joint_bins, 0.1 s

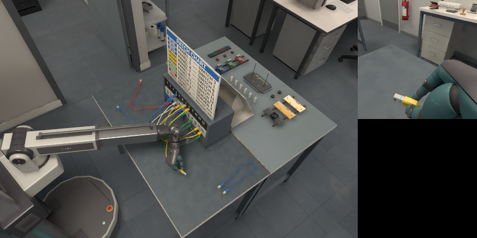R joints 36 83 276 -46 -94 150, 556 -576 64, 6 -53 -84, -99 -11 -1, 0, tips 17 39 123, 16 61 122, 7 32 70, -8 29 64, -17 31 56. Torso joints 704. Base. Camera 78 -990 1400, 44 40 -80, 67 -74 0

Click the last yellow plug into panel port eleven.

128 128 128 128 128 128 0 128 128 128 128 128 128 128 128 128 128 128 128 128 128 128 128 129 124 128
